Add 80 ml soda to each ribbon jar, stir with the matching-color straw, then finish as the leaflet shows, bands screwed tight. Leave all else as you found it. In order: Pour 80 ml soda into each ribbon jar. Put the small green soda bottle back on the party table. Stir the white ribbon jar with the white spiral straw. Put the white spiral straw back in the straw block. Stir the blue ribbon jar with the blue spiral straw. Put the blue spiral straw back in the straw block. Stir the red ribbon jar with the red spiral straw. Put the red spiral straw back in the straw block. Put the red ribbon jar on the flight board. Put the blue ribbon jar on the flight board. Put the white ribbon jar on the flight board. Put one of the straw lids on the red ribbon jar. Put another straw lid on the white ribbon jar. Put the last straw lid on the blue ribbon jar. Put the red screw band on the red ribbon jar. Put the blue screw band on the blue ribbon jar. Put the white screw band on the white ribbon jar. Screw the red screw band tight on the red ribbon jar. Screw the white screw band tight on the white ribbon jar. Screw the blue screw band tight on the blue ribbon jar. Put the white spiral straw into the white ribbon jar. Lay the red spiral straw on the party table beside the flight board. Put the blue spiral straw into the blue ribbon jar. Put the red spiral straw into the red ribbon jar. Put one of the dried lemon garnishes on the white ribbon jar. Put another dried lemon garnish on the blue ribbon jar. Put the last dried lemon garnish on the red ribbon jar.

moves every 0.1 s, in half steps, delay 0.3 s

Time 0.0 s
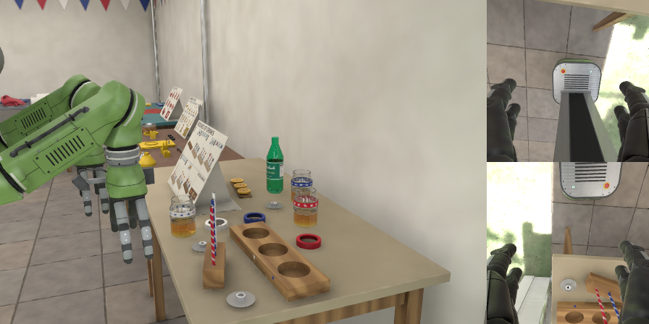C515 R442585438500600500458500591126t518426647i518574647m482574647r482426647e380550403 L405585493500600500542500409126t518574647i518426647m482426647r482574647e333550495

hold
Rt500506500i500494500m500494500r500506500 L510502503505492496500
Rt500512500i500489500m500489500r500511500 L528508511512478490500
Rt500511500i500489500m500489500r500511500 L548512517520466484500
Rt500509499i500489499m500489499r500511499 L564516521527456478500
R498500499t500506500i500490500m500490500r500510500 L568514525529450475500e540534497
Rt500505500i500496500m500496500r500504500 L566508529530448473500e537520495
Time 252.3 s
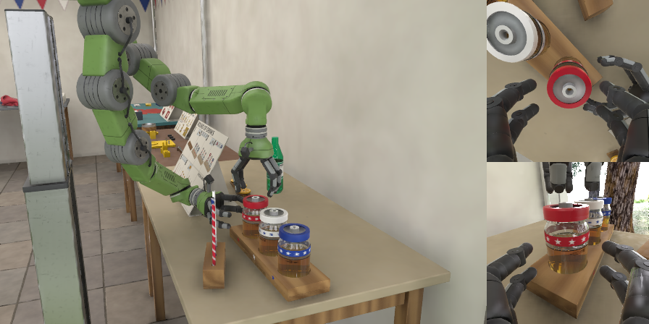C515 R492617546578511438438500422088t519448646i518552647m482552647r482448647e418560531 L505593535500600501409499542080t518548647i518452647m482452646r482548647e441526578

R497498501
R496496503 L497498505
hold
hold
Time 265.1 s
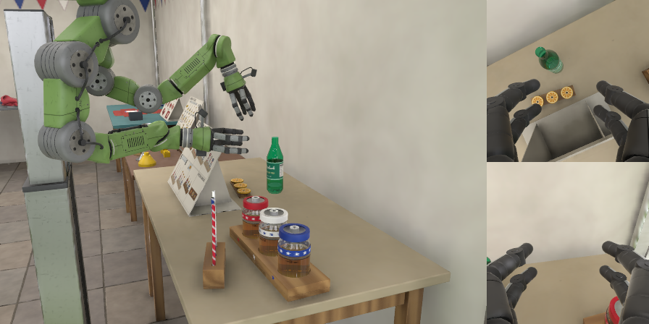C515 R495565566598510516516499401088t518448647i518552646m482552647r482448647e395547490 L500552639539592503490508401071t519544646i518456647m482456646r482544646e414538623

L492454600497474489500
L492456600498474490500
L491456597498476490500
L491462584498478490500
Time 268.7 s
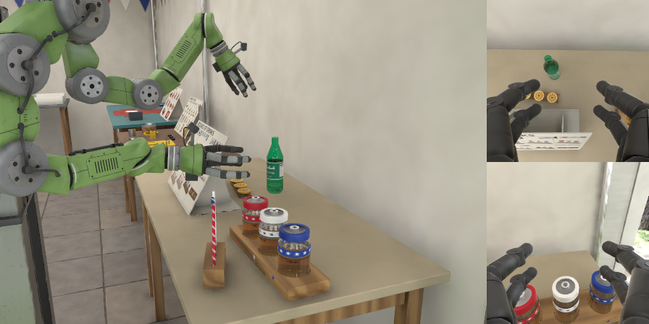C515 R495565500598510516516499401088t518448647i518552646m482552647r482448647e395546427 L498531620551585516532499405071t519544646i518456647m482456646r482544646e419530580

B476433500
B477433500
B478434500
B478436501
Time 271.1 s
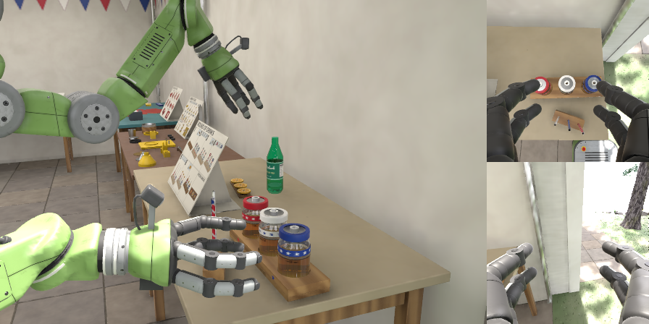C515 R496565383598510517517500401088t518448647i518552646m482552647r482448647e400547308 L498531503551585517532500405071t519544646i518456647m482456646r482544646e419530463

hold
hold
hold
R494496506 L497498505
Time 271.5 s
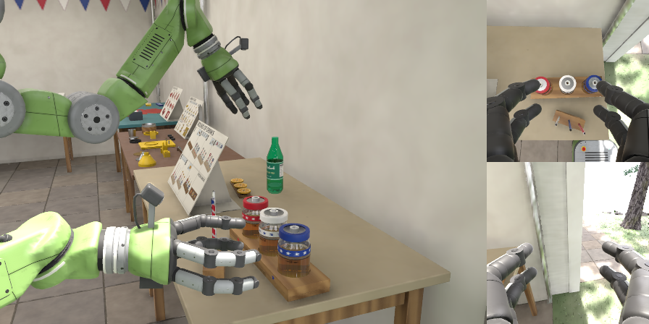C515 R496565383598510517517500402088t518448647i518552646m482552647r482448647e399547308 L498531504551585517532500405071t519544646i518456647m482456646r482544646e419530463

B501499502
L496498503 B503495506
B506490512
B509485519
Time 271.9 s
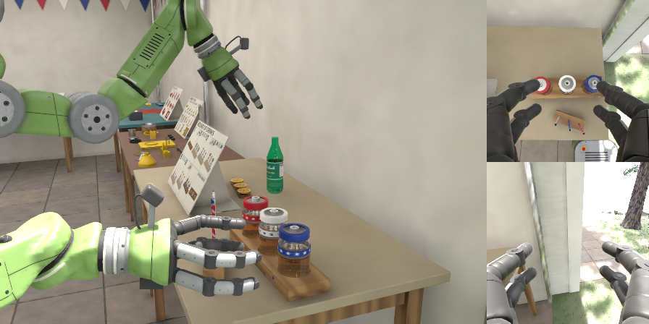C515 R496565383598510517517500401088t518448647i518552646m482552647r482448647e400547308 L498531504551585517532500405071t519544646i518456647m482456646r482544646e419530463

B512480525
B515475531
B518471537
B521468543
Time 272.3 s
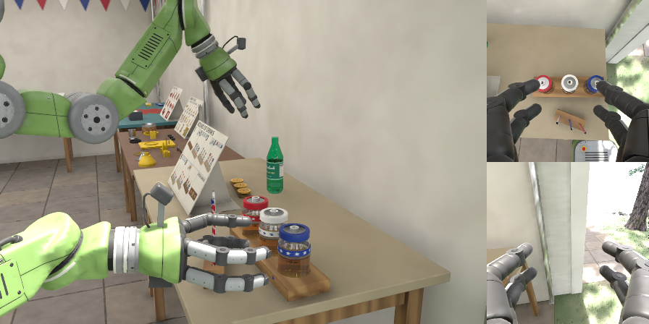C515 R500565385597510522522500402088t518448647i518552646m482552647r482448647e405547306 L496531505550584519536499407071t519544646i518456647m482456646r482544646e420530461

B523464548
B526460553
B529456557
B531452562
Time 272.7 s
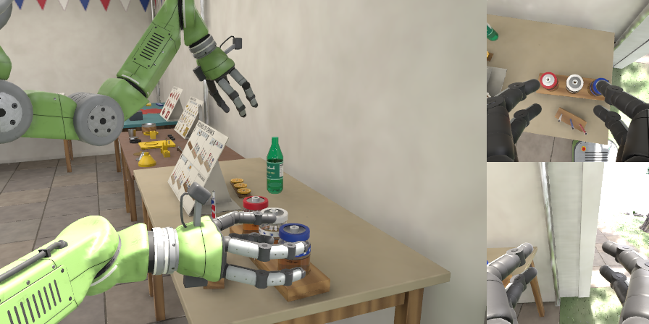C515 R511565389594510533533500406088t518448647i518552646m482552647r482448647e425547300 L494531508547584525547500412071t519544646i518456647m482456646r482544646e422530456

B533450566
B535448569
B537445572
B538443575
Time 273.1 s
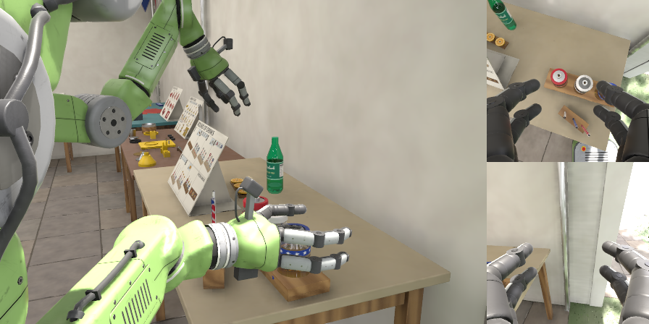C515 R527565399587510549549500413088t518448647i518552646m482552647r482448647e457547296 L488531513542584533562500422071t519544646i518456647m482456646r482544646e427530449

R513504505 B540442577
B541440579
R511502506 B542439580
B542439581
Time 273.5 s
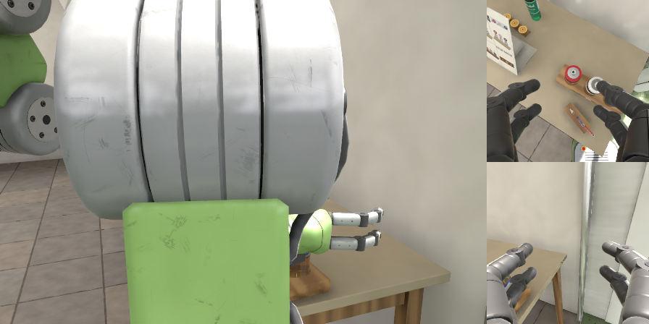C515 R541564414574510567567500426088t518448647i518552646m482552647r482448647e495547298 L478531517534584542578499437071t519544646i518456647m482456646r482544646e436529442

B542439581
B541439581
B541440580
B541441579
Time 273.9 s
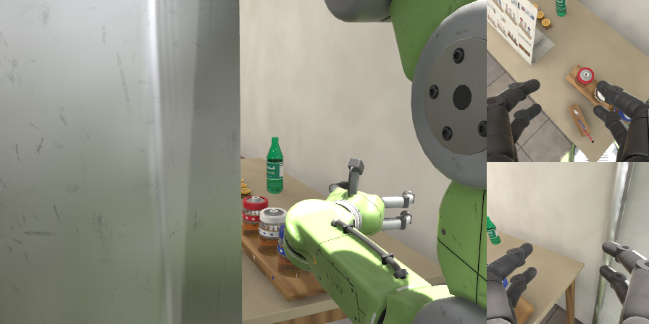C515 R558565435555510583583500445088t518448647i518552646m482552647r482448647e538547311 L472531520522585548591500458071t519544646i518456647m482456646r482544646e447529436

B540443577
B539445574
B538447571
B536449568
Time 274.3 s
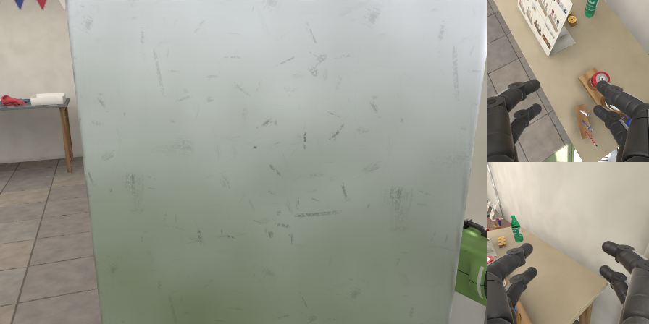C515 R565565459534510594594500466088t518448647i518552646m482552647r482448647e577547333 L461531520511584553598499481071t519544646i518456647m482456646r482544646e458529433

B533451565
R496498500 B531454561
B529457556
B526460551
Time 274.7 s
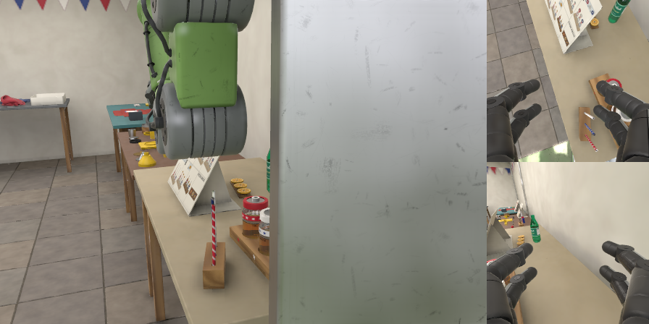C515 R568565481513510599599500487088t518448647i518552646m482552647r482448647e607546361 L454531519499584554600500503071t519544646i518456647m482456646r482544646e469529432

B523464547
B520468541
B517472535
B514477530
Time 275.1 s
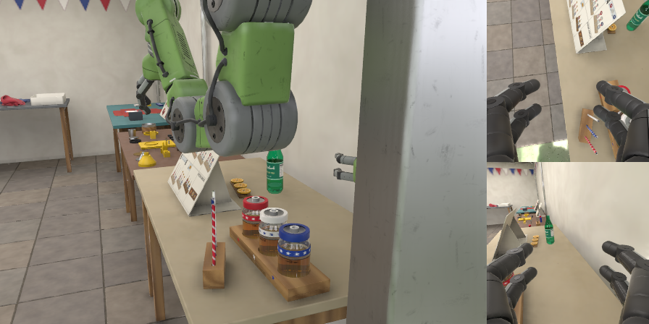C515 R567565498496510599600500504088t518448647i518552646m482552647r482448647e626546388 L448531516490584553598500519071t519544646i518456647m482456646r482544646e477529434

B512482526
B509486520
B505491513
hold
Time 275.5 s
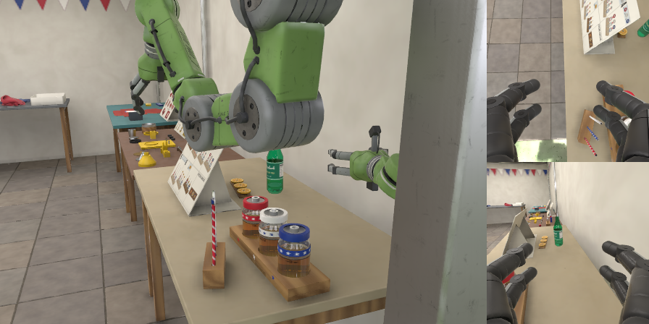C515 R564565507486510599599500514088t518448647i518552646m482552647r482448647e635547406 L444530513485584551596499529071t519544646i518456647m482456646r482544646e483529436

hold
hold
hold
hold
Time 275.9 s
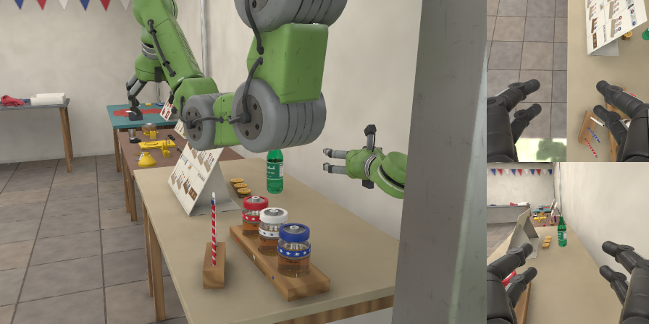C515 R563565512483510598599500517088t518448647i518552646m482552647r482448647e636547412 L442531514483585551595500532071t519544646i518456647m482456646r482544646e484529438

hold
hold
hold
hold
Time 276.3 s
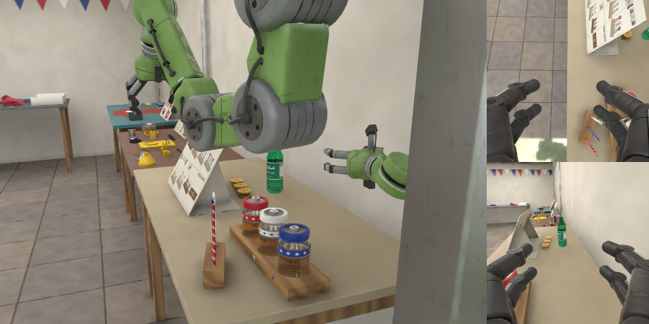C515 R563565510483510598599500517088t518448647i518552646m482552647r482448647e636547411 L442531512483584551595499532071t519544646i518456647m482456646r482544646e484529438

hold
R501498503 L499498502
R500506504e522500501 L498506504e507512483
R500522504e521516502 L498524504e507528483
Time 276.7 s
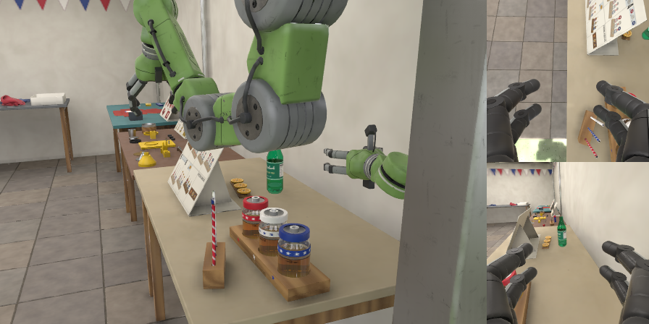C515 R563565511483510598599500517088t518448647i518552646m482552647r482448647e636547411 L442531513483585551595500532071t519544646i518456647m482456646r482544646e484529438

R499538506e523530503 L499540506e507544483
R501544507e523534503 L499546506e507550483
R501542507e524534502 L497542505e507548483
R500530504e524524502 L498530504e507536483
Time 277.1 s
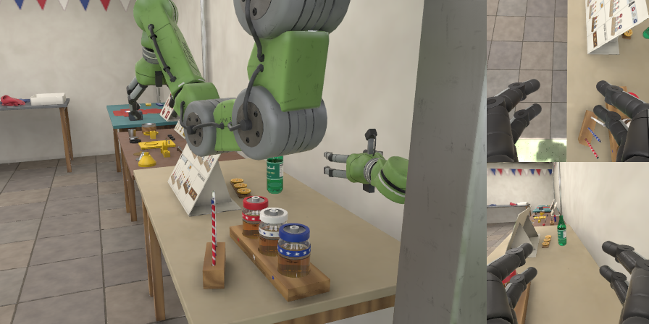C515 R563568511483510598599500517088t518448647i518552646m482552647r482448647e636549411 L443534513483584551595499532071t519544646i518456647m482456646r482544646e485531438

R501514503 L498514504
hold
R500500504 L498500504
hold
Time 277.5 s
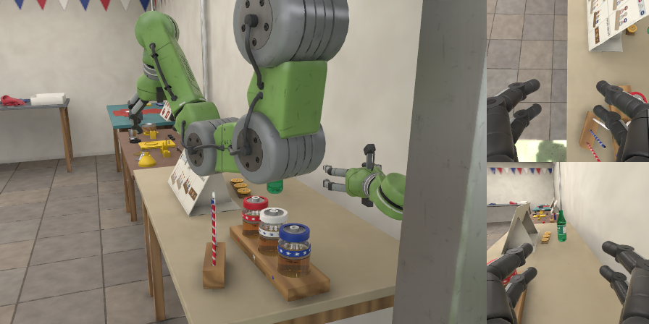C515 R563576511483510598599500517088t518448647i518552646m482552647r482448647e636558411 L443542513483584551595499532071t519544646i518456647m482456646r482544646e484540438

hold
R483502516500494516500
R461502527504488534500
R443500538506482548500
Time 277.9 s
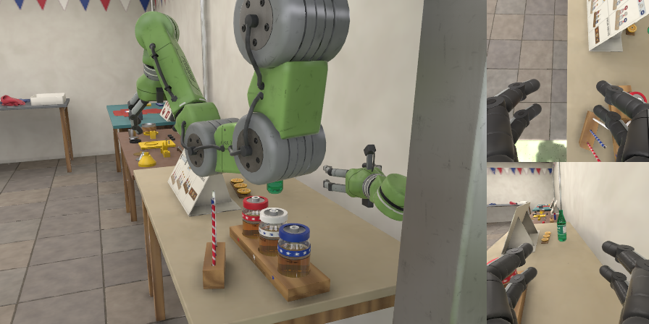C515 R563576511483510598599500517088t518448647i518552646m482552647r482448647e636558411 L443542513483584551595499532071t519544646i518456647m482456646r482544646e485540438

R432502543506476560500
R425502546506474565500
R423504547506474565500
R424504548506476565500
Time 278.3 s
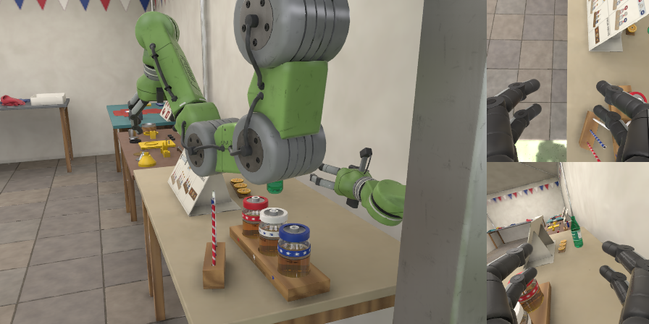C515 R553576517472500596593526527088t518448647i518552646m482552647r482448647e630562412 L443542513483584551595500532071t519544646i518456647m482456646r482544646e485540438

R428506545505474562500
R444508545506470553500
R463510544504468543500
R490516540504464527500
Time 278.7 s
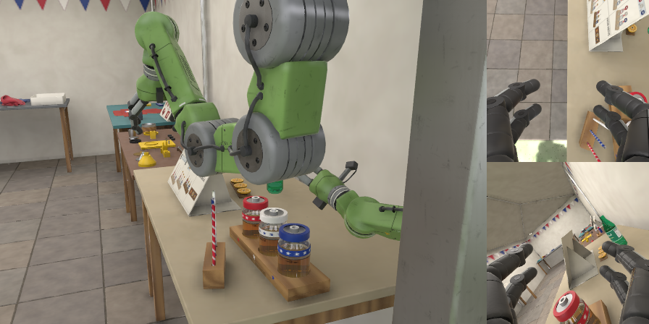C515 R536576526461477589564563544088t518448647i518552646m482552647r482448647e616572420 L442542513483584551595500532071t519544646i518456647m482456646r482544646e485540438

R511522538505462512500
R526528532505460498500
R532530524507462488500
R529538513510462481500
